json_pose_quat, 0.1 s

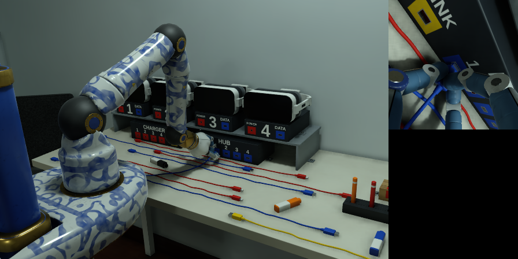R 643 24 32, 84 0 -55, 28 -86 42, 8, tips 0 -15 146, -3 -1 137, -15 9 146. Base. Camera -520 -771 612, 75 57 -33, 58 -81 -6
{"arm": {"position": [0.643, 0.024, 0.032], "rotation": [0.123, 0.849, 0.232, 0.459], "gripper": 0.008, "thumb": [0.000, -0.015, 0.146], "index": [-0.003, -0.001, 0.137], "middle": [-0.015, 0.009, 0.146]}, "base": [0.000, 0.000, 0.000]}

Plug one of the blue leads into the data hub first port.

{"arm": {"position": [0.645, 0.025, 0.031], "rotation": [0.123, 0.848, 0.233, 0.461], "thumb": [0.000, -0.017, 0.146], "index": [-0.001, 0.000, 0.137], "middle": [-0.015, 0.008, 0.146]}}
